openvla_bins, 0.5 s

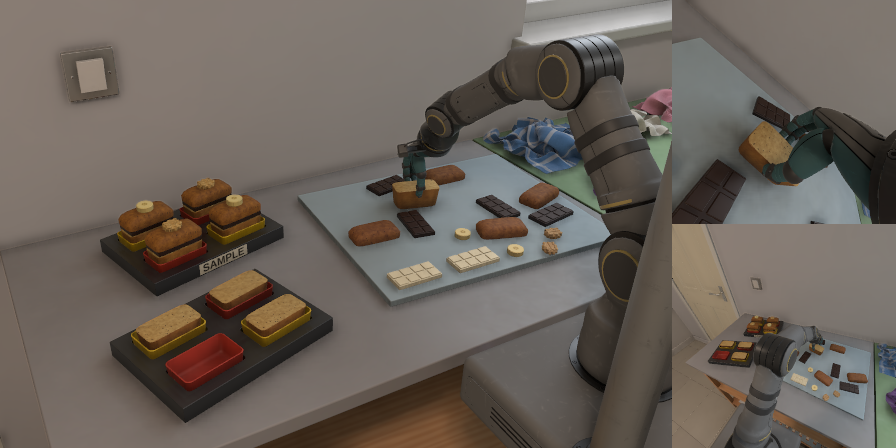R 154 -75 1387, -1 86 51, -23 -49 84, 39, tips 13 13 104, 18 65 105, 4 65 105. Base. Camera 693, 1 -86 -51

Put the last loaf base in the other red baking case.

104 113 78 128 120 123 69 128 128 128 128 128 128 128 128 128 128 128 128
